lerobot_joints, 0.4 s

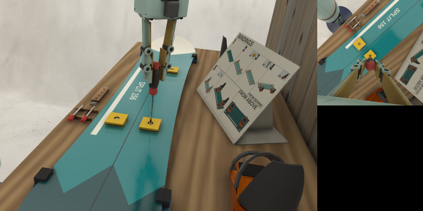R joints 92 27 100 1 55 -131, 16 -730 185, 2 3 -100, 62 -78 -1, 32. Torso joints 20. Base. Camera -764 -834 483, 88 10 -46, 14 -99 7
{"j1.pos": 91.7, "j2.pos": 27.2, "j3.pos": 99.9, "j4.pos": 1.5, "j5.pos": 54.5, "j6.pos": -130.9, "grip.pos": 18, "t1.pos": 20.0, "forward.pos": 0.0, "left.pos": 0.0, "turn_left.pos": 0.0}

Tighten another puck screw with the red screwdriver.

{"j1.pos": 92.1, "j2.pos": 26.4, "j3.pos": 101.5, "j4.pos": 2.6, "j5.pos": 52.4, "j6.pos": -93.0, "grip.pos": 13, "t1.pos": 19.8, "forward.pos": 0.0, "left.pos": 0.0, "turn_left.pos": 0.0}
